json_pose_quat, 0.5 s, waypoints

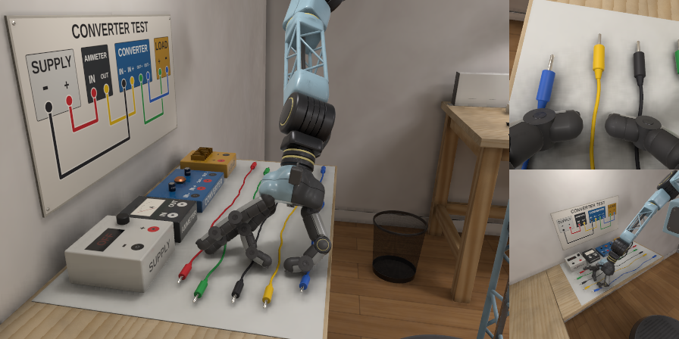R 451 338 9, 5 63 -78, 99 6 12, 19, tips 0 -22 158, 30 124 157, 0 20 160, -30 124 157. Camera 333 932 408, 24 -91 -35, -97 -26 0
{"arm": {"position": [0.451, 0.338, 0.009], "rotation": [0.203, -0.630, -0.700, -0.267], "gripper": 0.019, "thumb": [0.000, -0.022, 0.158], "index": [0.030, 0.124, 0.157], "middle": [0.000, 0.020, 0.160], "ring": [-0.030, 0.124, 0.157]}}

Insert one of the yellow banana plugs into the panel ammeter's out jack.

{"arm": {"position": [0.451, 0.378, 0.010], "rotation": [0.202, -0.630, -0.700, -0.268], "gripper": 0.017, "thumb": [0.000, -0.021, 0.158], "index": [0.030, 0.125, 0.158], "middle": [0.000, 0.018, 0.160], "ring": [-0.030, 0.125, 0.158]}}
